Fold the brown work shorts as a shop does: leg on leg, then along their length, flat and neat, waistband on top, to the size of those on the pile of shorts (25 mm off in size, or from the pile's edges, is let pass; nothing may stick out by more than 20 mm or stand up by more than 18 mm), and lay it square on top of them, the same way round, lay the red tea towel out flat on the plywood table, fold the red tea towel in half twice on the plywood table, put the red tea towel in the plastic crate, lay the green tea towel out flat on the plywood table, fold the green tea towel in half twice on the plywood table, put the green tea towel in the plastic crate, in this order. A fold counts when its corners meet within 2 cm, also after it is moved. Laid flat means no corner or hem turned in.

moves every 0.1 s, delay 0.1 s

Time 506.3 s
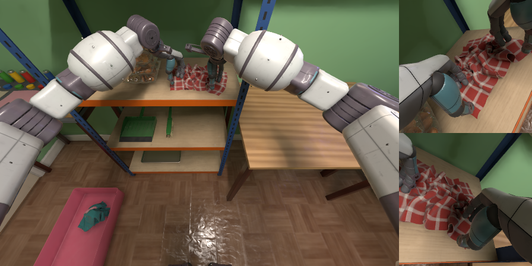C551 R519597405500600500531500595049t521523654i530592655m506592655e606564318 L472598414500600499451500413049t521476653i530408655m506407655e385570309 E500552

R508500502500501500500
R511501503 L500501499
R512501503501501500500 L500502499
R511501503 L500503499
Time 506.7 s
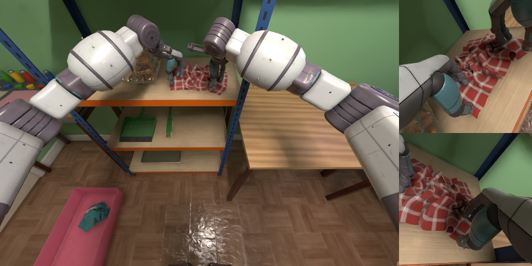C551 R521597405500600500532500595049t521523654i530592655m506592655e607564317 L472598414500600500451500413049t521476653i530408655m506407655e385570309 E500552

R509501502501501500500 L500503500
R505503501 L500504500
R502505501 L500505500
R500507501 L500506500501500500500
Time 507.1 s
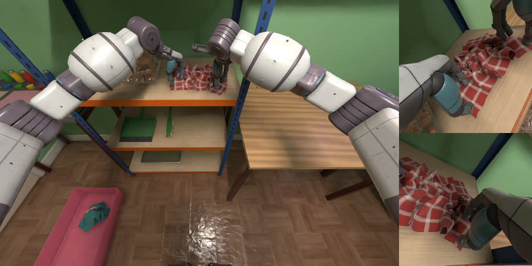C551 R525598406500600501533499594049t521523654i530593655m506592655e610564316 L472599414500600500451500413049t521476653i530408655m506407655e385571308 E500552

R500509500 L500506500
R500509500 L500505500
R500507500 L500503500
L500502500
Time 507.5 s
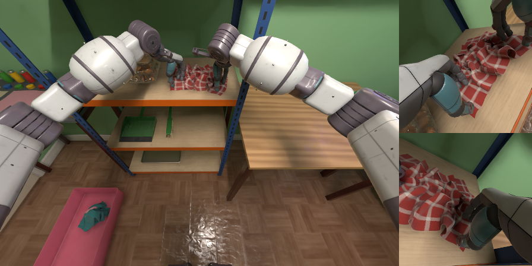C551 R525601407500600501533499594049t521523654i530593655m506592655e610566316 L472601414500600500451500413049t521476653i530408655m506407655e385572308 E500552

hold
hold
hold
hold
R500503500 L500503500
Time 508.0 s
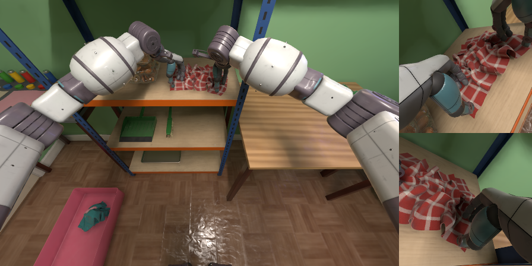C551 R525602407500600501533499594049t521523654i530593655m506592655e610566315 L472602414500600500451500413049t521476653i530408655m506407655e385572308 E500552

R500507500 L500506500
R500509500 L500509500
R500508500 L500508500
R500508500 L500507500m500501500
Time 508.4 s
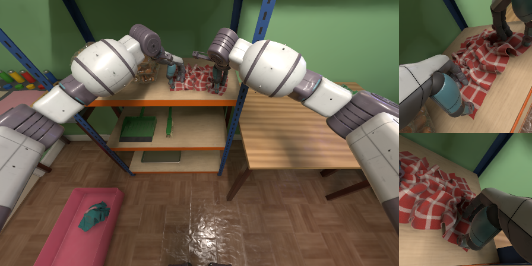C551 R525603407500600501533499594049t521523654i530593655m506592655e610567315 L472604414500600501451501413049t521477653i530408655m506407654e385573307 E500552

R500507500 L500508501
R500506501 L500507501t501501500
R500505502 L500506501
Rt501499500
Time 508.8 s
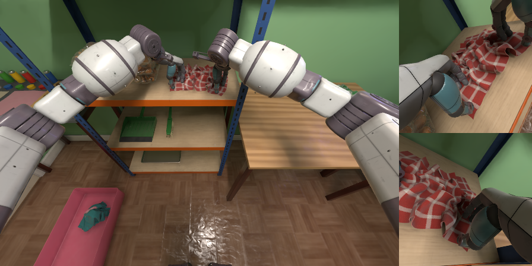C551 R525604407500600501533500594047t521525653i530593655m506592655e609568316 L472604414500600500451500413048t520476653i530408655m506408654e385574308 E500552

Rt501499500 L500505501t502501500
hold
Rm500500499 Li499500499
hold
Ri499500500 Lm501499500
hold
R501505501500500500500i499499499 L500505501499500500500
R501505501497500500500m500500501 L500505501498500501500t502501501i501500501
